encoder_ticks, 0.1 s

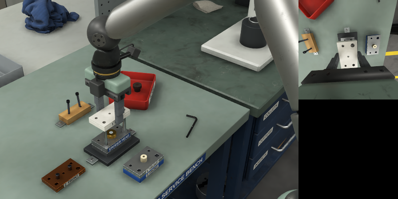R joints 29 40 42 98 -31 54 -65, 576 10 112, 0 0 -100, -100 1 0, 56. Torso joints 572. Camera -35 583 741, 53 -63 -58, -77 -64 0
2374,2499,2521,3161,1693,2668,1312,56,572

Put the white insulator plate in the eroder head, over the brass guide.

2372,2500,2519,3164,1691,2663,1314,39,572
